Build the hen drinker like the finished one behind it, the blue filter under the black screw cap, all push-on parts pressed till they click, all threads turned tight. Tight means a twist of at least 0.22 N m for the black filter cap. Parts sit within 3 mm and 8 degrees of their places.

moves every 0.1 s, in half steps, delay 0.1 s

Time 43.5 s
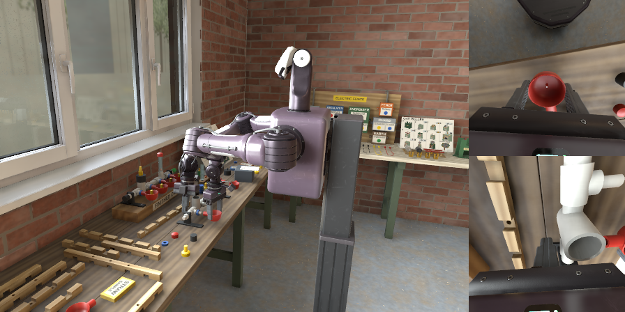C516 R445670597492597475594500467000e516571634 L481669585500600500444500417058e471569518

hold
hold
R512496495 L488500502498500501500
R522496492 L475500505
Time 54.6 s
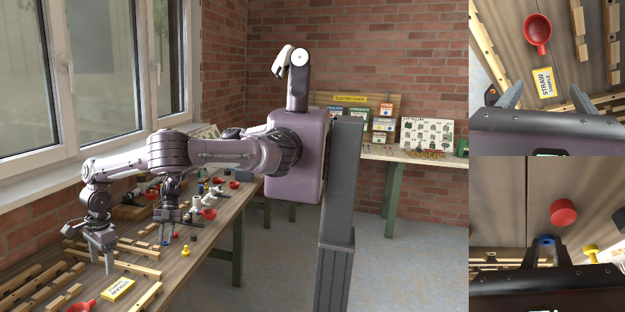C516 R434674538495582443600501493026e502582605 L404652462500600500425500567081e465553427

R526442538515482518500e514446548 L476518440
R536426556522472526500e524424560 L466528419e489534512
R543412568527464532500 L464536413e487544513
R550412578534460534500 L476538434e487540519
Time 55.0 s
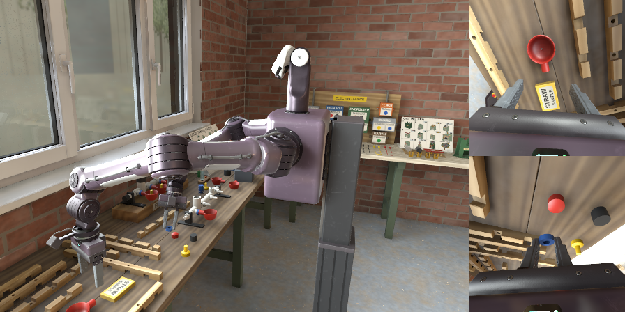C516 R438662546490587451599514506026e506571615 L399656450500600500425500567081e464557427

R554420587537458532500 L488534463498500501500e487534522
R562442599538456530500 L495518488
R570464609539454528500
R571488613540456524500 L503496503
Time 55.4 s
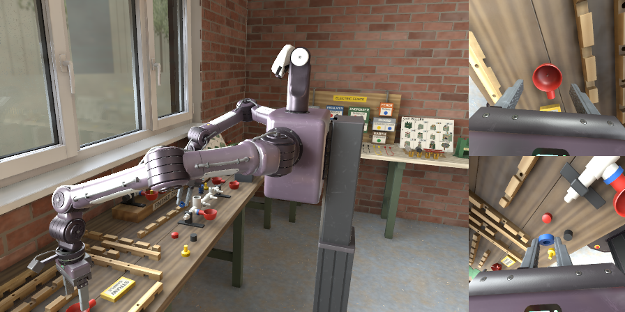C516 R450645565480594472585531543026e520553629 L394664440500600500425500567081e463564430

R571508613542458522500
R570526609542458519500
R567540606544458515500e578526537
R561548595541460512500e574550532
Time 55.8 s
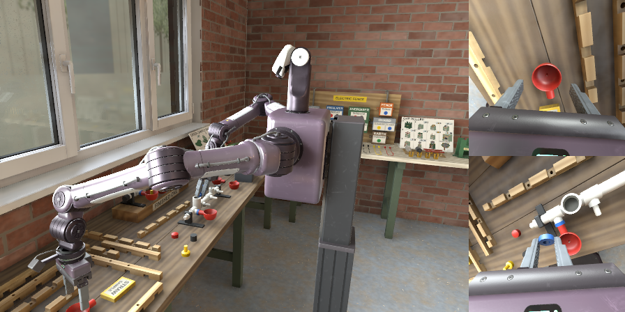C516 R466646589469595494559525576026e539550639 L394663440500600500425500567081e463564430

R552550581537466511500e571556526
R540540560529474507500e552540516
R528526539521484503500e534524506
R514512520510492502500e515508503
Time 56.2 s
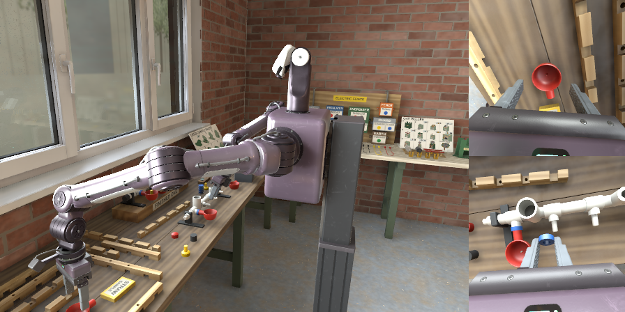C516 R477656607461592511536504593026e555560645 L394663440500600500425500567081e463564430

hold
hold
hold
hold
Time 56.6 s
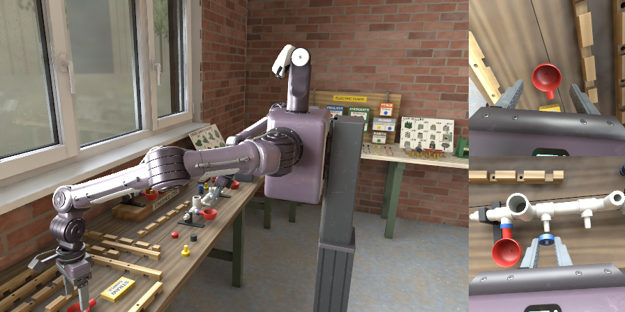C516 R479658610460591513533500594026e558561645 L394663440500600500425500567081e463564430

hold
R502500499 L504498499
L503498497
R502500499
hold
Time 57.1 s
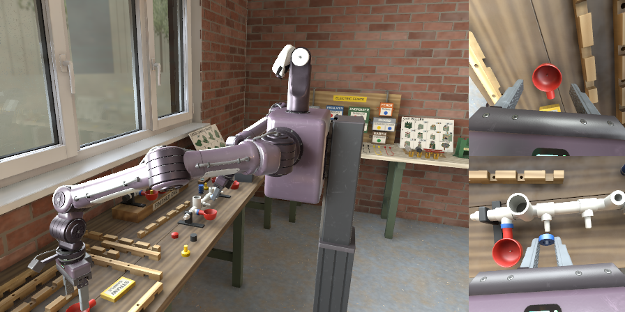C516 R479658609460591513533500594026e558561645 L394663440500600500425500567081e463564430

hold
L503524500
L502550499
L502552499
L500540500500500500460
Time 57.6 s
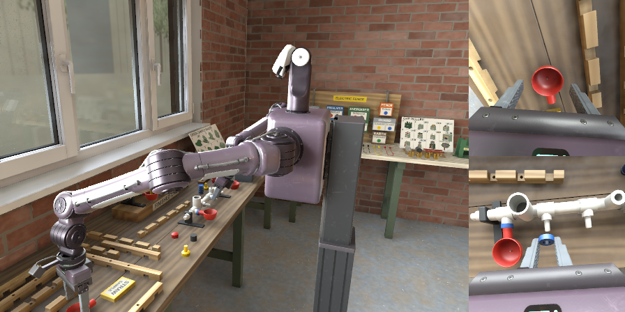C516 R479658609460591513533500594026e557561645 L394669440500600500425500566081e462567432

L503522500500500500460
L506508501501500502460
hold
L504498499500500500460
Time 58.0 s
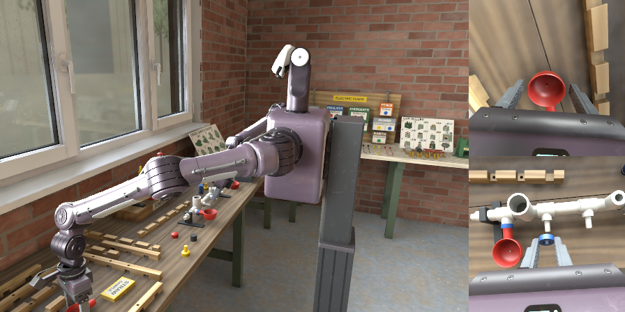C516 R479658609460591513533500594026e557561645 L394675440500600500425500567073e461571434

L503498500500500500460
L503498500500500500490
L503498500500500500490
L503498500500500500490
hold
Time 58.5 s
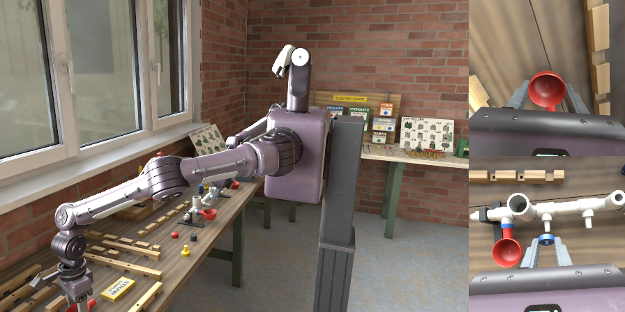C516 R479658609460591513533500594026e557561645 L394675440500600500425500567058e461571434

hold
L503476500
R503496500501500502500 L505454503
R506478501506498513500 L514442514500488500500
R508460501508498525500 L528438531500474500500
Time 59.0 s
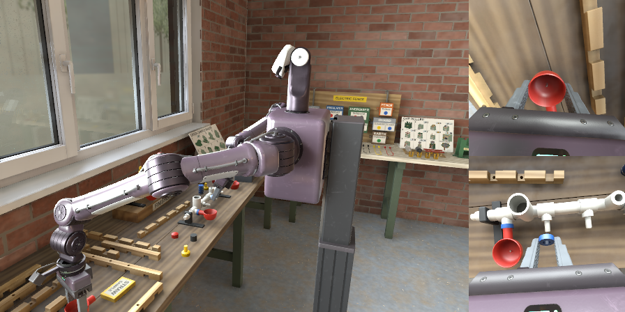C516 R479658609460591514533500594026e558561645 L394671440500600500425500567058e462568432

R510458502508500525500e564516504 L545432554500460500500
R510468502505500519500e552516501 L559430571500452500500
R505484503503500510500e527508501 L565444584499448498500
L571462592500446497500e506484492
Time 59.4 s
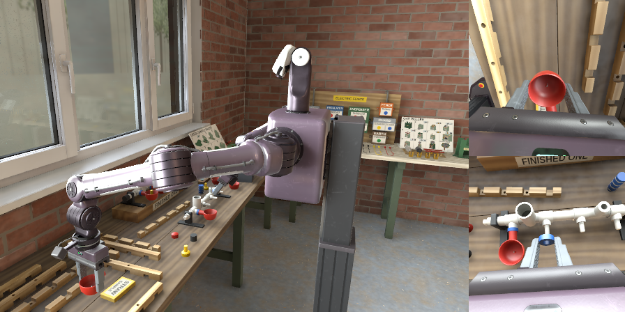C516 R480650609446582518532500595026e571564646 L403656451499600500410499543058e467561422

L573480598502448499500e500480503
L578490599500450500500e493488511
L580494600502450499500e485492523
L579492598502450499500e480490529
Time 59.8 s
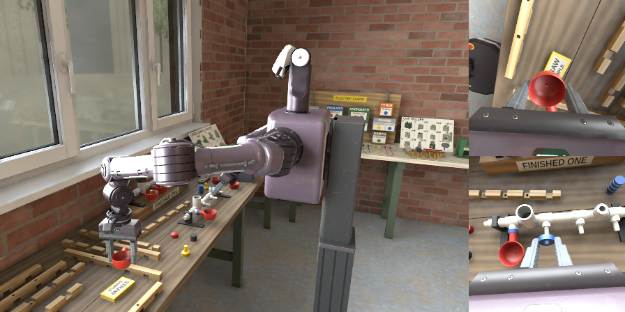C516 R480649610445581519532500595026e572564645 L419651472499600499400499504058e468558421

L579492598502450499500e475490542
L578494599502450499500e471484556
R502498499 L578494599500450500500e469488562
L579494598500450500500e469484572
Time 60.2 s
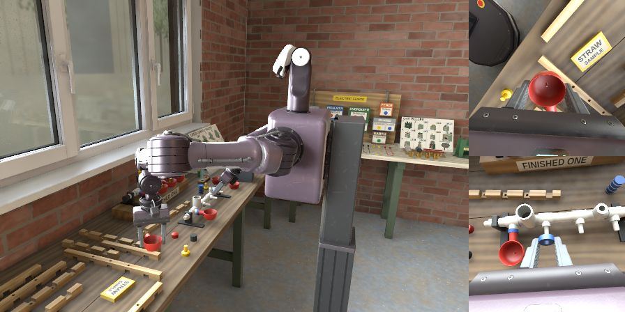C516 R480649610445581519532500595026e572564645 L437650494500600500406500467058e463555430

L578494597502450499500e471488581
L576494595502450499500e475488589
L571494589502452499500e480488589
L564494580502458499500e487498584
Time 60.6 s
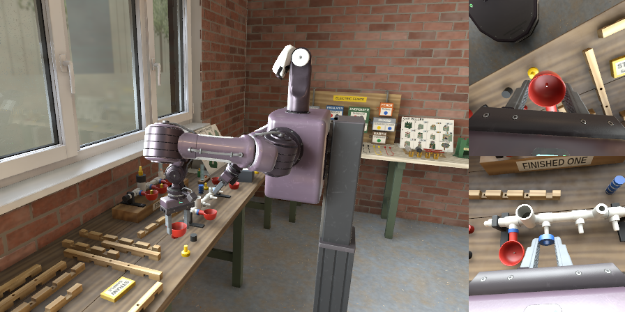C516 R480649610445581519532500595026e572564646 L454649516500600500425499434058e457552448

L549496558502468499500e492508562
L532496536500480500500e495506538
L516498516500490500500e498500520
Le499502508
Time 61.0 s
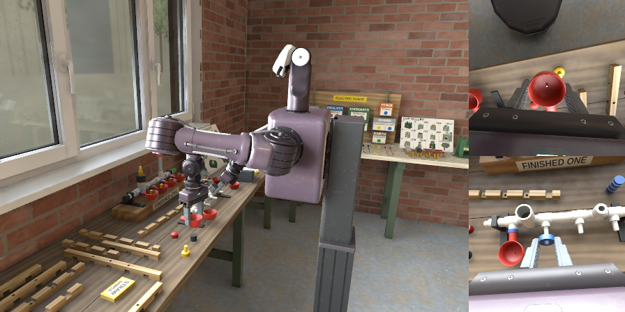C516 R480649610445581519532500595026e572564646 L465648530500600499443500418058e455552462

hold
hold
hold
hold
L499498496
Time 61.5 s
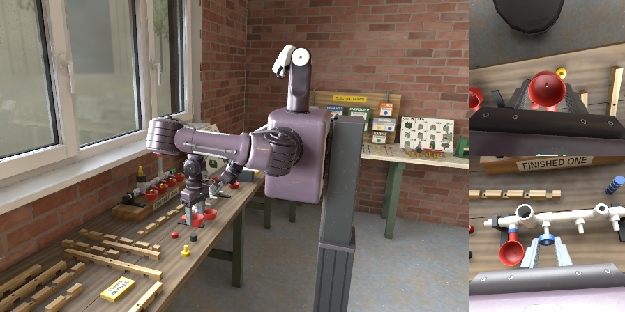C516 R480649610445581519532500595026e572564645 L466648530500600499444500417058e455552463

R500498497
L499500496
hold
hold
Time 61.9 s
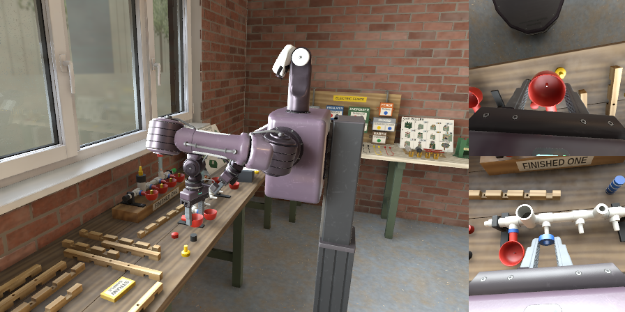C516 R480649610445581519532500595026e572564646 L465648530500600499444499417058e455552462

hold
R499520496503500510500
R496540495507498520500e519524497
R497546497506500523500e516532497
R498544501508500522500e497536497
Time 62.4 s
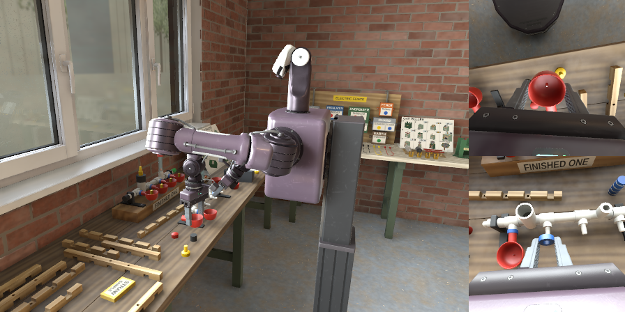C516 R479654609439577520531500595026e574566645 L465648530500600499444500417058e455552462

R500544503508500522500e477538498
R498542501508500522500e468546496
R498538501507500520500e465552493
R500534500507500518500e468552490
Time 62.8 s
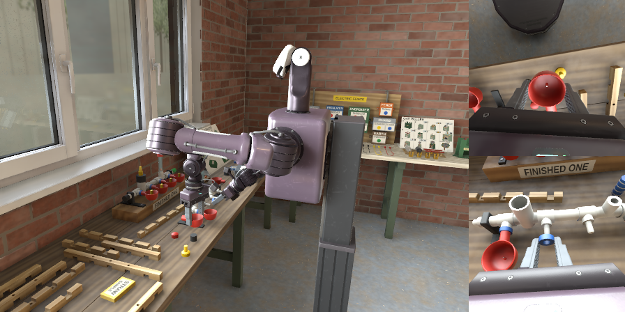C516 R478664610428565524532500595026e571575645 L465648530500600499444500417058e455552462

R502522499505500512500
R503506497
hold
hold
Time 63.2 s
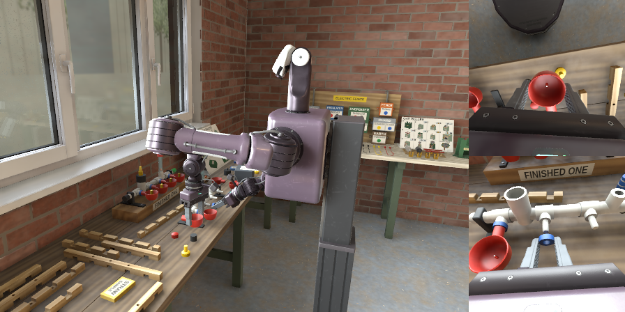C516 R478669610422557526532500595026e567582643 L465648530500600499444500417058e455552462

R488498502
R475498505
R474498506
R477498506
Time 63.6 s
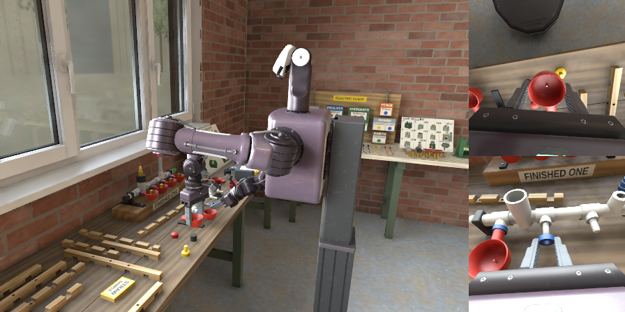C516 R476669611422557526532500595026e566582643 L465648530500600499444499417058e455552462

R480498507
R483498504
R490498501
hold
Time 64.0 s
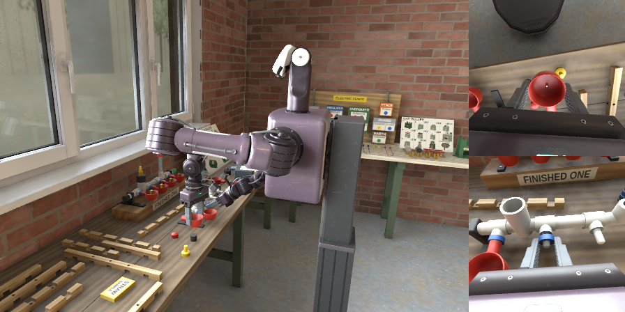C516 R471669613422557526532500595026e564582643 L465648530500600499444500417058e455552462

hold
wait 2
R502498499500502500518
hold
hold
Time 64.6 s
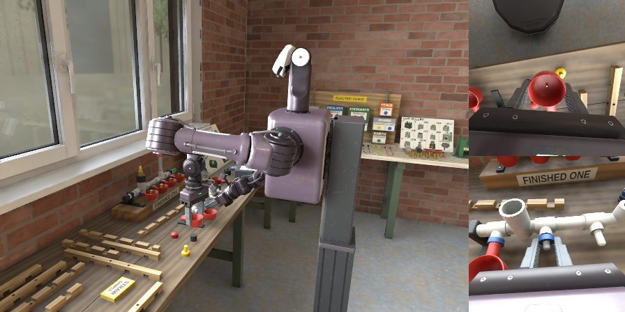C516 R470669613423558527533500595026e564582643 L465648530500600499444500417058e455552462

hold
R502498496
hold
R502492496 L504498502
R503464497 L515498524
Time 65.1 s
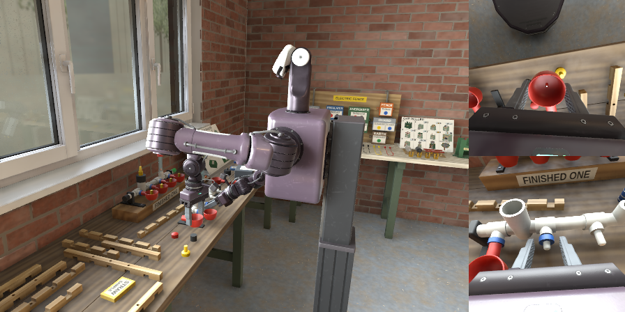C516 R470669613423558527533500595044e564582643 L465648530500600499444499417058e455552463

R500436497494502499460 L527500548
R499438496478512495460 L533498558501500502500
R501450492463520489460 L531498560e505500559
R501454489457522486500 L530500555
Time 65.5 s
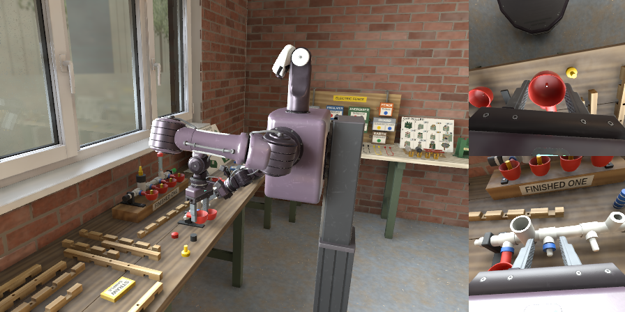C516 R470659612425561525536507593044e570576645 L470648539500600499444499417058e455553472

R496464483456524485460 L528498552
R487480469456530482500 L528498552
R477488457454534479500 L528498552
R472490451452538477500 L525500549502500499500
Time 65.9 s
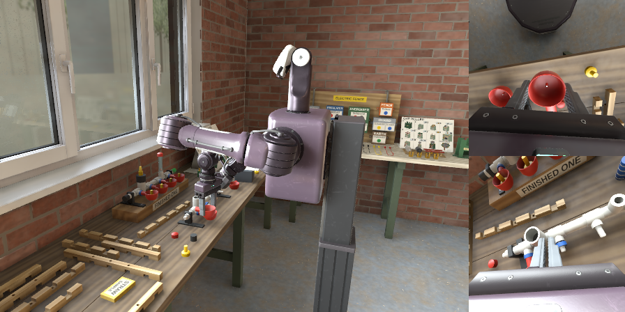C516 R468651608435575516555531577000e569572645 L477648552500600500444499417058e458554485

R466492440450544471500 L522498539
R458494428446552467500 L519498529
R455494421445560460500 L510498515
R454492416447564455500e376504447
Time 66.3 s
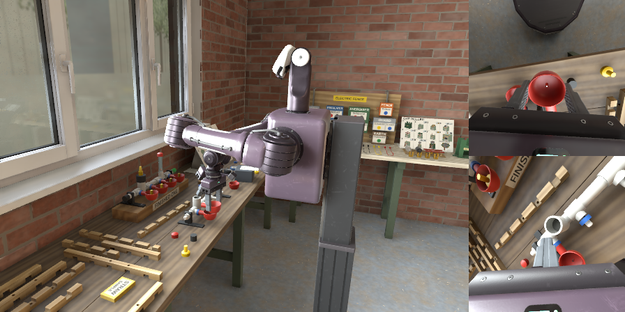C516 R460649596455589501582541539000e547574642 L481648561500600500444500417058e461555494

R455490418454564455500e385496440
R459490425462562454500e398482437 Le501492502
R470490442472548463500e425472448
R481492461482532476500e450476461
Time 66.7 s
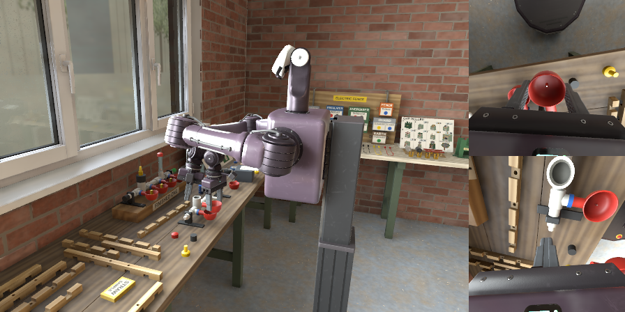C516 R449648579484597482598513483000e522573630 L481648562500600500444500417058e462555495

R492496481491516486500e472490476
hold
hold
R502500499501500502500
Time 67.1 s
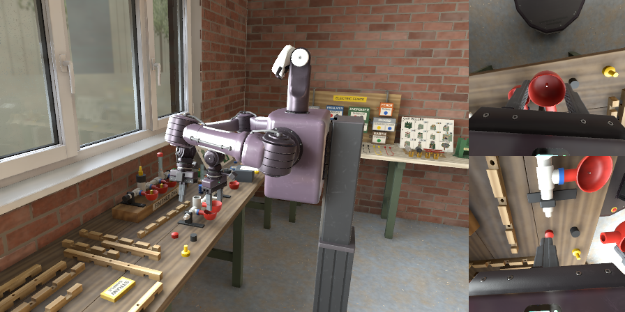C516 R446647574492597475595499468000e515569625 L482648562500600500444500417058e462554495

hold
R502498496
B501494500
B503483500
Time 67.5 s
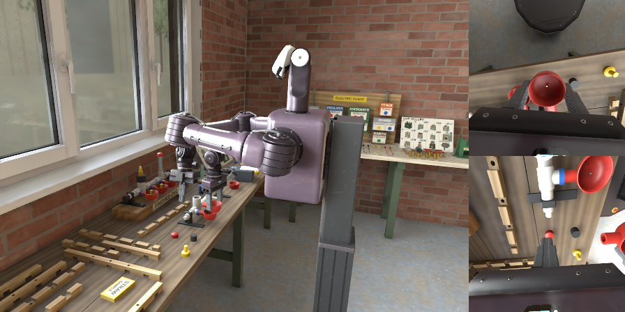C516 R446647574492597476595500468000e515569626 L482648562500600500444500417058e462554495

B505471501
B507461500
B508453500
B509448500
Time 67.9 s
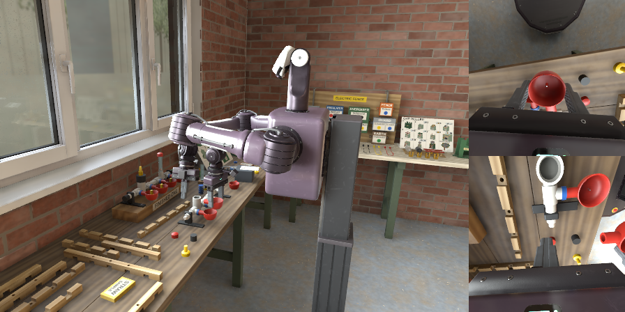C516 R447647584492597476595500468000e517569637 L483648573500600501444501417058e464555507

B509447500
B509451500
B508457500
B506466500
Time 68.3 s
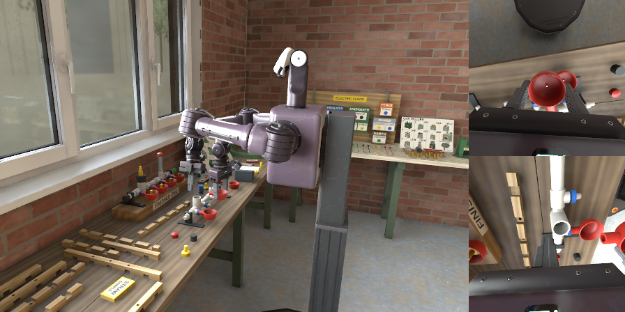C516 R452647609492597475595500468000e521569660 L487648597500600500444500417058e467554530

B504477500
B502490500
hold
hold
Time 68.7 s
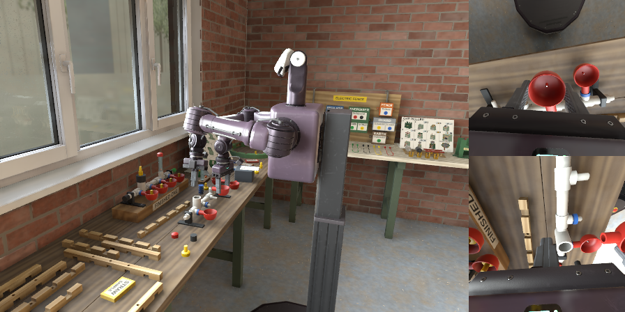C516 R453647620492597475595500468000e522569671 L489648608500600500444500417058e469554540

hold
hold
hold
hold
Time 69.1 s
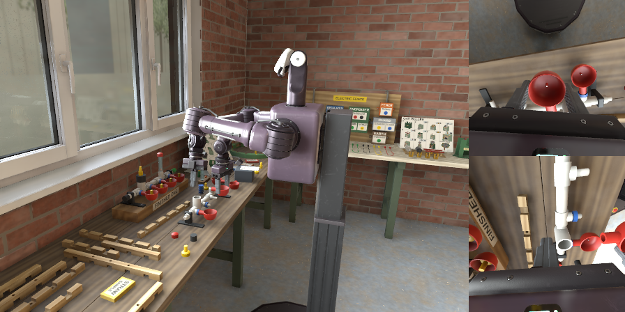C516 R453647619492597476595500468000e522569671 L489648607500600500444500417058e469554540

hold
hold
hold
R502528496e495502494 L502528496
